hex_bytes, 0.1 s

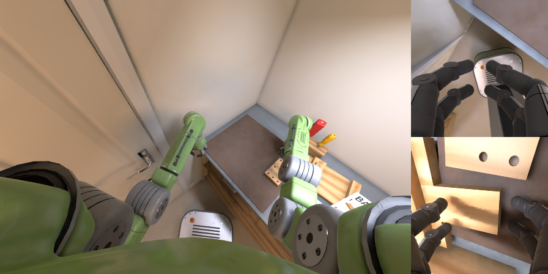R 516 750 355, 25 94 -23, -69 34 64, 78, tips 18 -47 146, 18 47 147, -18 47 147, -18 -47 146. L -47 674 347, -1 100 0, 94 1 -34, 14, tips 18 15 147, 18 -15 147, -18 -15 147, -18 15 147. Base. Camera 793, 0 83 55, 100 0 0

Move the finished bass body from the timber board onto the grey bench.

8017E381A800800800620800800800800800800800800800800800800800800800800800800E34800800800800800800800800800800800800800800800
